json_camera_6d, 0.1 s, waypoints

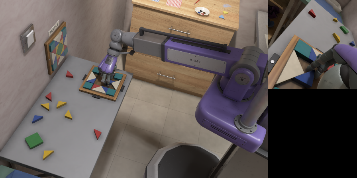R -128 -44 1453, -12 69 71, -40 62 -67, 36, tips 14 22 122, 24 76 124, 6 71 122, -8 29 67, -17 31 58. Base. Camera 1071, 12 -67 -73
{"arm": {"position": [-0.128, -0.044, 1.453], "rotation": [0.907, 0.366, -0.208, -0.405, 0.621, -0.671], "gripper": 0.036, "thumb": [0.014, 0.022, 0.122], "index": [0.024, 0.076, 0.124], "middle": [0.006, 0.071, 0.122], "ring": [-0.008, 0.029, 0.067], "little": [-0.017, 0.031, 0.058]}, "base": [0.000, 0.000, 0.000]}

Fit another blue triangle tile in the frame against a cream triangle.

{"arm": {"position": [-0.128, -0.044, 1.453], "rotation": [0.907, 0.366, -0.209, -0.405, 0.621, -0.671], "gripper": 0.044, "thumb": [0.014, 0.021, 0.122], "index": [0.023, 0.078, 0.122], "middle": [0.007, 0.081, 0.122], "ring": [-0.008, 0.030, 0.074], "little": [-0.017, 0.031, 0.064]}, "base": [0.000, 0.000, 0.000]}
